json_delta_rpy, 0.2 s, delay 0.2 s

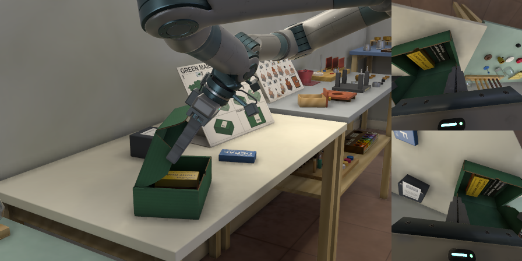R 641 -33 934, 53 16 -83, -36 93 -5, 2. L 580 192 934, 54 12 -83, -16 99 4, 2. Base. Camera 130 1098 1278, 38 -88 -27, -92 -39 -2

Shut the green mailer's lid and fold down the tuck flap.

{"right": {"position": {"x": -7.7, "y": -1.2, "z": -12.4}, "rotation": {"roll": 1.6, "pitch": -6.4, "yaw": -0.9}, "grip": 0.00}, "left": {"position": {"x": -5.3, "y": -0.8, "z": -12.3}, "rotation": {"roll": 1.0, "pitch": -6.2, "yaw": -0.2}, "grip": 0.00}}
